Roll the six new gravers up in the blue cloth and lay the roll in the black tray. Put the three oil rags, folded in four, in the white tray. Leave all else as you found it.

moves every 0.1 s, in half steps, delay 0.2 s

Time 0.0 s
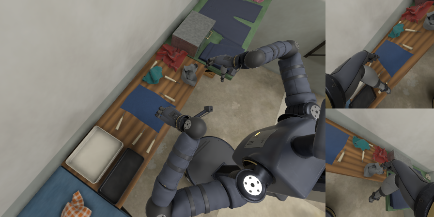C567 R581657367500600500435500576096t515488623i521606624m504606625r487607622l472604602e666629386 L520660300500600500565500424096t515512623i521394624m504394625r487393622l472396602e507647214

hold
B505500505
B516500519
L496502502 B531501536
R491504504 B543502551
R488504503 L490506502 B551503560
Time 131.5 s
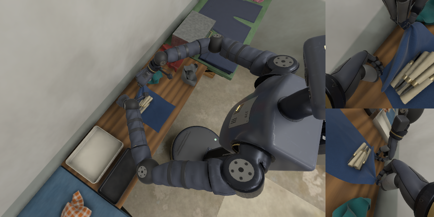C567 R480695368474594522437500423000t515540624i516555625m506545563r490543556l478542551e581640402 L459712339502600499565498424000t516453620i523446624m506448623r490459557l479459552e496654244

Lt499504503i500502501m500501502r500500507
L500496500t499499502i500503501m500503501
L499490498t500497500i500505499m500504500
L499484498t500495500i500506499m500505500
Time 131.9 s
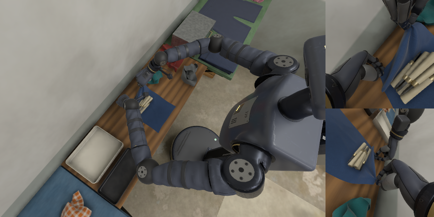C567 R480695368474594522437500423000t515540624i516555625m506545563r490543556l478542551e581640402 L459712339502600499565498424000t515458625i524447626m506448625r490460566l478461560e496654244

L501480497t500493497m500504498l500500499
L503478497t501484494i498507497m499507496r500500497l500500498
L500480496t502476490i496511495m499511493l501500497
L500484496t500494498i499503499m500502498r500500497
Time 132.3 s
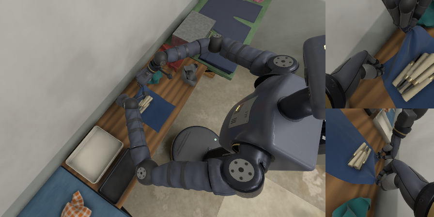C567 R480695368474594522437500423000t515540624i516555625m506545563r490543556l478542551e581640402 L459708338501600499565498424000t515457625i524450626m506450626r490460565l478461559e495652243

L500486496t500495498r500499498l500500498
L501492497t499500500i500501500m498499500r500499500l500499500
Lt499499499r500500501l500500501
Lt500499499r500500502
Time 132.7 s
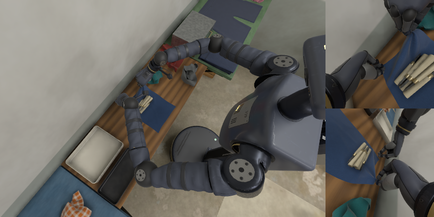C567 R480696368474594522437500423000t515540624i516555625m506545563r490543556l478542551e581640402 L459705338501600499565498424000t516457625i525449626m506450625r490459562l479460556e495651242

Ll500501501
L500500500t500497499i499502499m500502499r500500501
hold
Lt500496499i499502499
Lr500500499l501500499
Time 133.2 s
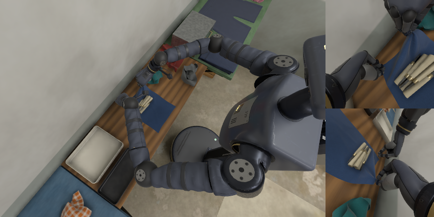C567 R480696368474594522437500423000t515540624i516555625m506545563r490543556l478542551e581640402 L459705338502600499565498424000t516457624i524449626m506450625r490459564l478461558e495651242

Lt500496499
hold
Lr500500499l500499499
hold
hold
hold
Lm500501499
Ll500500501
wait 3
Ll500500499
hold
hold
R504498498 L499498503t500498499i499502499m500501500l501500500
R505496496 L497496503500502500500t500501499i499500499m500498500r500500501l501500501
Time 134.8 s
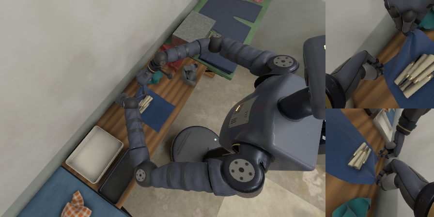C567 R480696368474594522437500423000t515540624i516555625m506545563r490543556l478542551e581640402 L459705338502600499565498424000t516457624i524449626m506449625r490459563l478460556e495651242

R507494495 L498494505501504502500t500508500i501492501m500492500r500500502l500500502
R511492495 L498494505501506502500t500505500i500495500m500495500
R512492493 L498494505501506502500t500510500i500491500m500491500r500500502l500500502
R510492493 L496494506501504502500t500504500i499497499m500497500r500500502
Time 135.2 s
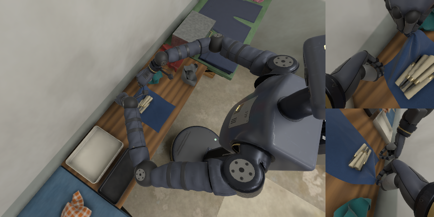C567 R482694367474594522437500423000t515540624i516555625m506545563r490543556l478542551e582640403 L458704339501600499563499422003t515462624i524444626m506444625r490460564l478460558e494651242

R510494493 L496496506500504500500t500507500i500493500m500493500l500501501
R512494493 L498496505500504500500t500504500i500496500m500496500
R514496492 L501496506502504499500t500506500i500494500m500494500
R512496493501500502500 L500498504502504499500i500497500
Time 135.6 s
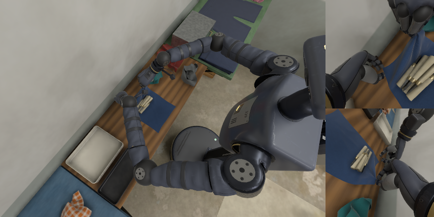C567 R484693365474594522437500423000t515540624i516555625m506545563r490543556l478542551e583639404 L458703340500600499560499420017t515469624i524437625m506437625r490460566l478461559e494650243

R513498490504500505500 L500498504501504502500t500506500i500495500m500495500l501500500
R515498489504500505500 L500498504500504500500t500504500
R514498492504500505500 L502498504500504500500t500505500i500495500m500495500
R512498493505500507500 L502498504500504500500t500504500i500496500
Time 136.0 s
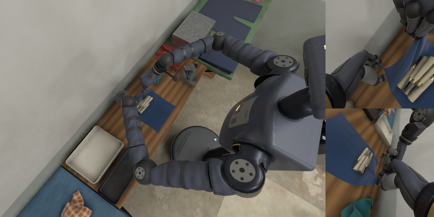C567 R487692363471593524437500423000t515540624i516555625m506545563r490543556l478542551e586639406 L458702341500600500558500418028t515475624i524432625m506432625r490460566l479461560e494650244

R510500493504500505500 Lt500505500i500495500m500495500
R509500496503500503500 L501500502500502500500
hold
L500500500
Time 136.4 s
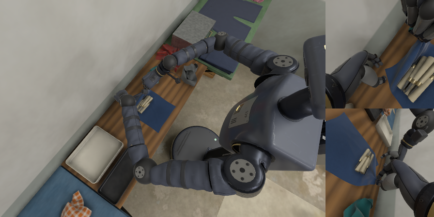C567 R489692362468591527437500423000t515540624i516555625m506545563r490543556l478542551e588640407 L458702342500600500556500417038t515480624i524426625m506426625r490460566l479461560e494650244

hold
hold
hold
L500498500500506500500t500503500i500497500m500497500
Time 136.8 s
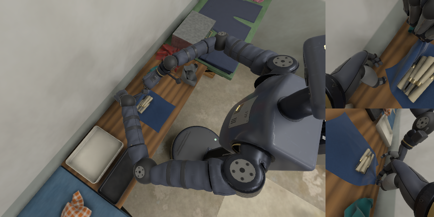C567 R489692362468591527437500423000t515540624i516555625m506545563r490543556l478542551e588640407 L458702342500600500556500417040t515480624i524426625m506426625r490460566l479461560e494650244

L501498502500514500500t500504500i500496500m500496500
L501496502500518500500t500505500i500495500m500495500
L503496501500522500500
L503496503500524500500t500505500i500496500m500496500
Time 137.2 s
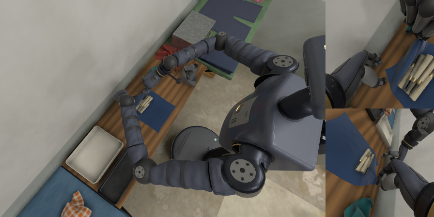C567 R489692362468591527437500423000t515540624i516555625m506545563r490543556l478542551e588640407 L458702342500600500548500412047t515484624i524422625m506422625r490460566l479461560e493649244

L504498505500526500500i500497500
L505498507500528500500t500505500i500495500m500495500
L505496507500530500500i500497500m500497500
L505496507500530500500t500505500i500495500m500495500
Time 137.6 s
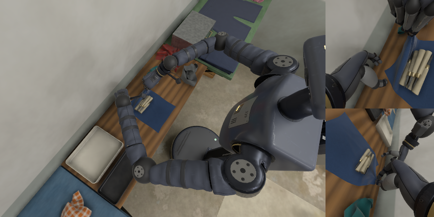C567 R489692362468591527437500423000t515540624i516555625m506545563r490543556l478542551e588640407 L459701343500600500529500404056t515489624i524418625m506418625r490460566l479461560e493648246

L505496507500530500500i500497500m500497500
L506496508500532500500t500505500i500495500m500495500
L506498508500532500500i500497500m500497500
R500500500 L508498508500530500500t500505500i500495500m500495500
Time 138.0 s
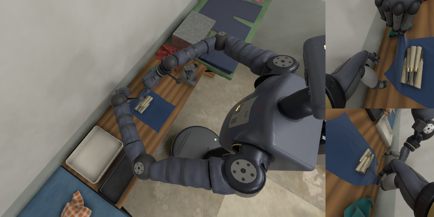C567 R489692362468591527437500423000t515540624i516555625m506545563r490543556l478542551e588640407 L460701345500600500506500400066t515494624i524413625m506413625r490460566l479461560e493647250

L508498508500530500500i500497500m500497500
L506498508500528500500t500506500i500495500m500494500
L508500509500526500500t500503500m500497500e500490526
L508500509500524500500t500505500i500495500m500495500
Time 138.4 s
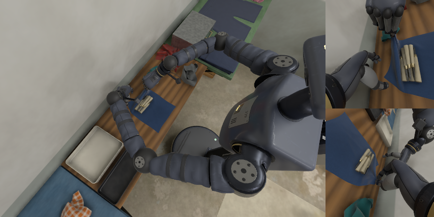C567 R489692362468591527437500423000t515540624i516555625m506545563r490543556l478542551e588640407 L461700347500600500483500402077t515499624i524408625m506407625r490460566l479461560e493646255

L508502509500522500500
L512510512500522500500t500505500i500495500m500495500
L513516514500522500500
L514520513500518500500t501504500i500496500m500496500
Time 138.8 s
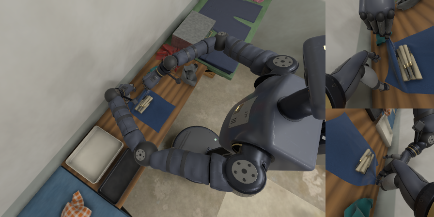C567 R489692362468591527437500423000t515540624i516555625m506545563r490543556l478542551e588640407 L463701349500600500465500406088t514505624i524402625m506402625r490460566l479461560e494645262

L513522510500512500500m500497500
L512522502500506500500
L509520496
L509520490
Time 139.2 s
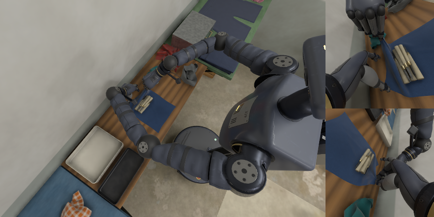C567 R489692362468591527437500423000t515540624i516555625m506545563r490543556l478542551e588640407 L466706351500600500456500410096t515509624i524398625m507398625r490460566l479461560e496646267

L509520492
L510516493
L508512494
L503508497
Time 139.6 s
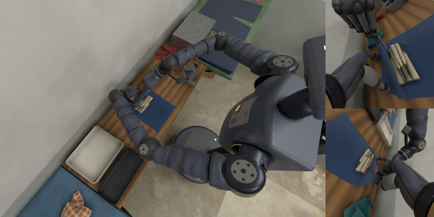C567 R489692362468591527437500423000t515540624i516555625m506545563r490543556l478542551e588640407 L468710349500600500456500410096t515509624i524398625m507398625r490460566l479461560e497649264

hold
hold
hold
L501498497t500497501m500501500
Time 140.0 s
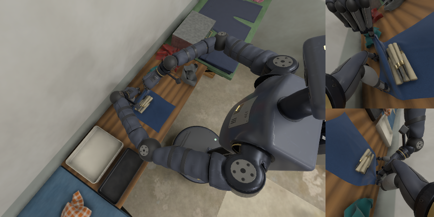C567 R489692362468591527437500423000t515540624i516555625m506545563r490543556l478542551e588640407 L469711349500600500456500410096t515509624i524398625m507398625r490460566l479461560e497650264

L499498494t500491502i499503501m500504500r500500498l500500499
L499500492t500495500i500504500m500505500r499500500l500500501
L501502491m500505500l500500501
L501502491t499500499i500502499m500505500r500500501l500500501
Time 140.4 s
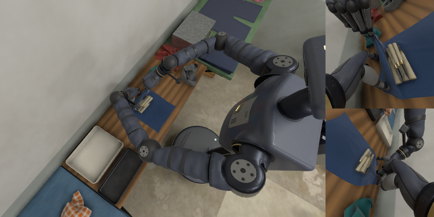C567 R489692362468591527437500423000t515540624i516555625m506545563r490543556l478542551e588640407 L469711348500600500456500410086t516502626i524401626m507401625r490460565l479461559e497650263

L499500492t499498499i500503499m500505500
L497500493t500496500i500504500m500504500
L497500493t500496500i500505500m500505500
L497500493t500495500i500506500
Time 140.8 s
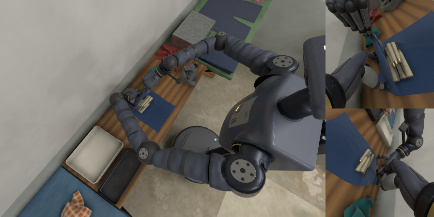C567 R489692362468591527437500423000t515540624i516555625m506545563r490543556l478542551e588640407 L468711346500600500456500410079t515500624i524405625m506407625r490460566l479461560e497650261

L495500493t500495500m500505500
L495500493t500496500i500505500m500504500
L495498493t500496500m500502500l500500499
L498498494t500488500i500507500m500506499r500500498l500500498
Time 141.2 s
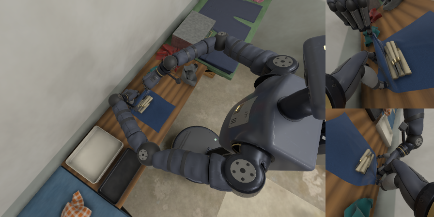C567 R489692362468591527437500423000t515540624i516555625m506545563r490543556l478542551e588640407 L467711345500600500456500410068t515495624i524411625m506413625r490460566l479461560e496650260

L496498495t501479499i499510500m500510499r500500497l501500497
L495500493t501478497i499512499m500512498
L495500493t501481496i499513499m500512498r500500497l501499497
L498500494i500511499m500510499r500500497
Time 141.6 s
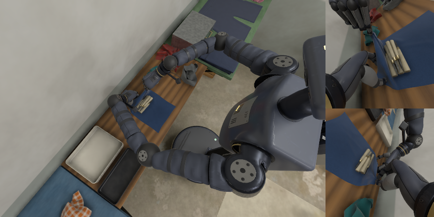C567 R489692362468591527437500423000t515540624i516555625m506545563r490543556l478542551e588640407 L466711343500600500456500410039t516476624i523422625m506422624r490460564l479461557e496650259

L498498494t500497500l500500498
Lt500503502m500503501r500500497l500500498
L497500497t499504502m500502501l500500498
Lt499504501m500501501
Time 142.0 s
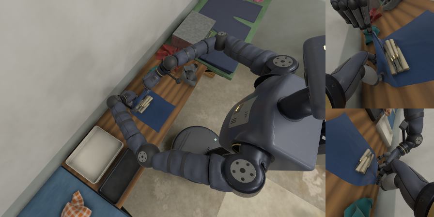C567 R489692362468591527437500423000t515540624i516555625m506545563r490543556l478542551e588640407 L466711342500600500456500410020t516467622i523433624m506432623r490460560l479460555e496650258

Lt500504501i501499501m500499501r500500501l500500501
Lt500506501i501497501m500496501r500500503l500500503
Lt500507501i501495501m500495501r500500503l500501503
Lt499506501r500500502l500500502
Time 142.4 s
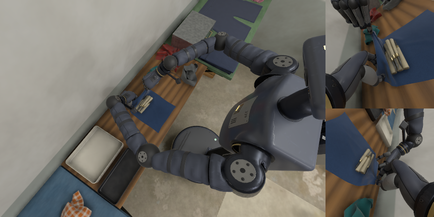C567 R489692362468591527437500423000t515540624i516555625m506545563r490543556l478542551e588640407 L465711342500600500456500410026t516473623i524432625m506431625r491460560l479460555e496650259

Li500498500r500500502l500500502
Lr500500502
Lt500501500l500500502
Lr500500502
hold
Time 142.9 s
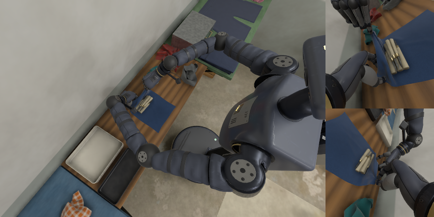C567 R489692362468591527437500423000t515540624i516555625m506545563r490543556l478542551e588640407 L465711342500600500456500410036t515479624i524428625m506428625r491460565l478461559e496650259

Ll501500501
L499498498t500497500i500502500m500502500
L497498497t501493499i499503500m500503499
L495498498t501485497i499506499m500507498r499500498l500500498
L492498497t502479494i499510498m500510497r500500497
L490496498t501483495i499509498m500509498l501500497
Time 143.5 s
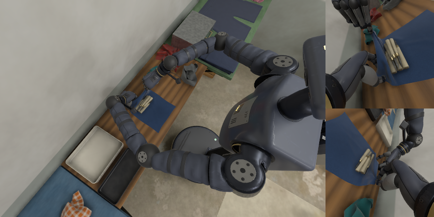C567 R489692362468591527437500423000t515540624i516555625m506545563r490543556l478542551e588640407 L465711342500600500456500410026t516472623i523431625m506431624r490460565l479461559e496650259

L489496496t501489496i500507498m499507498r500500497
L491496495t500494499i500505499m499505499r500500497l501500498
L492498497i500504500l500500498
L495498498t500497500i500504500m500503500r500500497l500500498
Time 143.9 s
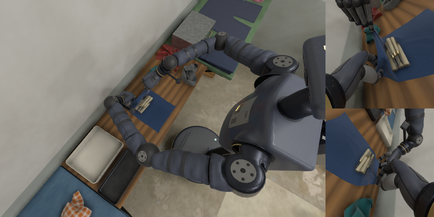C567 R489692362468591527437500423000t515540624i516555625m506545563r490543556l478542551e588640407 L463710341500600500456500410000t517454618i523441623m506442622r490460561l479461556e495649259

Li499504499m500503500l500500498
Lt500499501i500503500m500502501r500499497l500499498
Lt499503502i500501500m500500501l500499498
Lt499505503i500501501m501499502
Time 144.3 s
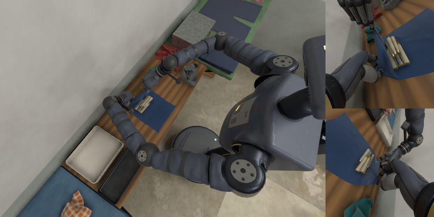C567 R489692362468591527437500423000t515540624i516555625m506545563r490543556l478542551e588640407 L462710341500600500456500410000t517454620i523442624m505444622r491460558l479460553e495649259

Lt499505502r499499499l500499499
Lt500505502i500500501m500499501r499498500l500499500
Lt500499500i500502500m500501500r499499502l500500502
Lt501491497i500505498m500505498
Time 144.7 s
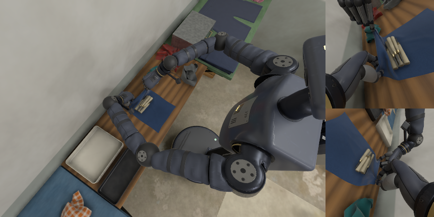C567 R489692362468591527437500423000t515540624i516555625m506545563r490543556l478542551e588640407 L462710341500600500456500410001t515459622i523443625m506443624r490459557l478459552e495649259

Lt502484494i499508497m500508497r500499500l501500500
Li499507497r500499498l500500498
Ll500499498
Lt501487495i499507498m499506498
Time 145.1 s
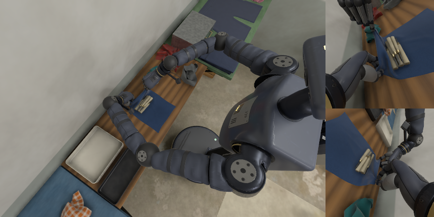C567 R489692362468591527437500423000t515540624i516555625m506545563r490543556l478542551e588640407 L462710341500600500456500410000t516456622i523445624m506447623r490458558l479459553e495649259

Lr500499499
Li498508497m499506497
Lt501487494i498509497m500506497
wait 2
Lt501486494l500500499
L499498498
L500492496501498502500m499506497
L499484494502498504500
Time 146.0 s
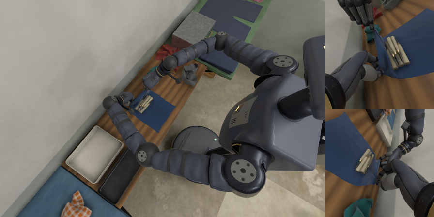C567 R489692362468591527437500423000t515540624i516555625m506545563r490543556l478542551e588640407 L462710341500600500456500410000t516455622i524445625m506448624r490457556l478458551e495649259

L500482489502496506500e490492467
L503480488503496507500
L504478485503496507500m500506497
L504480485503496507500
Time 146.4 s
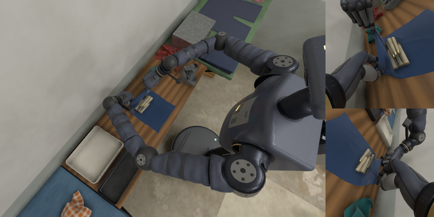C567 R489692362468591527437500423000t515540624i516555625m506545563r490543556l478542551e588640407 L462707339496600501458500409000t516455622i524445625m505448623r490457556l478458551e494648252

L505482487502496506500
R502500499 L508484488502496506500
R504500498 L512486486503496507500
R504500498 L513486486505498507500
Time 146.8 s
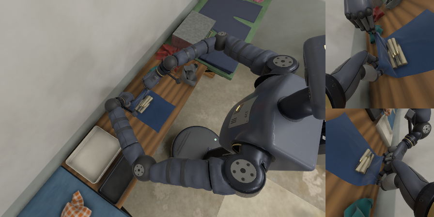C567 R489692362468591527437500423000t515540624i516555625m506545563r490543556l478542551e588640407 L463702336491600503461499408000t516455622i524445625m506448624r490457556l478458551e493647244

R506500498 L514486483503498507500
R507502497 L515488485504498509500
R508502499 L518492486504498509500
R510502498 L517496484503498507500
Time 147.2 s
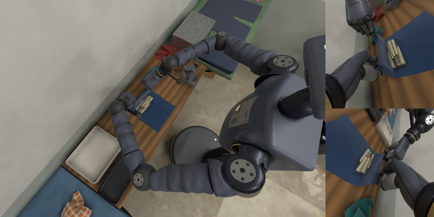C567 R490692361468591527437500423000t515540624i516555625m506545563r490543556l478542551e589640407 L466699333485599506463500407000t516455622i524445625m506448623r490457556l478458551e493647236

R513506494501500502500 L517500484503500507500
R516510491503500503500t502510497i502490497 L519502483504500509500
R520512491503500503500t502512496i502487496 L521502482505500511500
R522512491504500505500t502513495i503485494 L521504482504500509500
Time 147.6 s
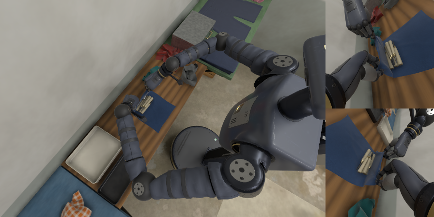C567 R493693360467590527437500423000t515541623i516555625m506545563r490543556l478542551e591642407 L469699330478597508464500407000t516455622i524445625m506448623r490457556l478458551e494648229

R518510490t502514494i503485493 L519502488503502507500
R512508493502500504500t500497502i499501501m500499505r500498505l501498504 L512502493
Rt500500502i498499501m500499511r501497510l501497509
R500500500500500500500
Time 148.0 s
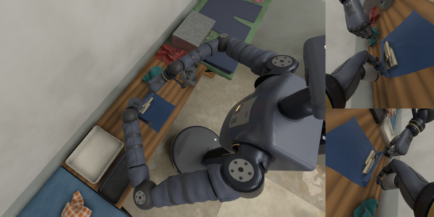C567 R497696359464589529437500423000t515544623i519552624m506545563r490543556l478542551e594644408 L473699327471595511463500407000t516455622i524445625m506448623r490457556l478458551e495648224

Rt501506498i501494498l500499504 L500500500
Rt502515494i503485494m500500499r500501499l500501499
Rt501505498i501494498m500500497r500500497l501500497
R499496503499504498500t501504499i500496499r500500498l501500498 L502500499
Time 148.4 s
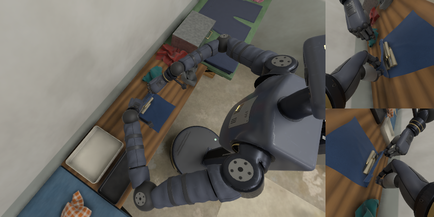C567 R497696358464589529437500423000t515543624i517553626m506544573r490540565l479539559e594644408 L473699327472595511463500407000t516455622i524445625m506448623r490457556l478458551e495648224

R499492507496508495500t501499499i500500499m500500501r500499500l501500500 L504502498501500502500
R497490512492512492500t500493500i499505500m500500503r500500502l500500502 L505504496
R496486517492518491500t500491500i499507500 L507504495501500502500
R494484518489522489500t500492500i499507500r500500502l500500502 L508504494502500504500
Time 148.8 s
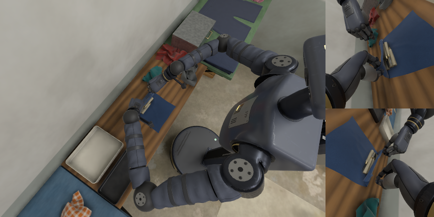C567 R497695360469591529432500426000t515540624i517554625m506544572r491540564l479539558e593644408 L474700326471595511463500407000t516455622i524445625m506448623r490457556l478458551e496648223

R493484520486524488500t500494500i499506500l500500501 L510506493
R492488521486524488500t500494500i499506500 L508506494501500502500
R492490523487522490500 L507504495502500504500
R491492524485522491500t500495500i499505500 L507506495
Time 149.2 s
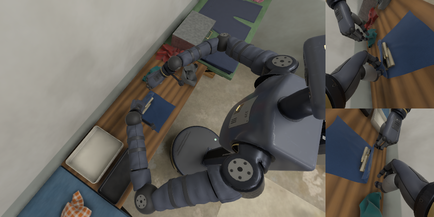C567 R495691365483596523419500441009t514530624i515563626m507544574r491540566l479539559e592642408 L476701325469594512463500407000t516455622i524445625m506448623r490457556l478458551e497649221

R489494526483524492500 L507508495501500502500
R486494528483526492500t501495500i500505500 L507508495501500502500
R485496530483526490500 L507508495502500504500
R484496529483526492500t500495500i500505500 L505506496
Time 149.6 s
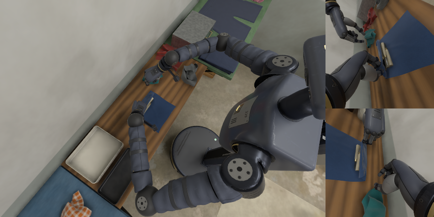C567 R494690370492599515411500455015t515526624i515567625m507544574r491540566l479539559e591642407 L477702324467594513464500407000t516455622i524445625m506448623r490457556l478458551e497650219

R486496528484524494500t500497500 L504506494
R489498524485520496500t500496500i500505500 L503506497501500502500
R492498517490514498500t500497500i500503500 L503506497
R494498511496508500500
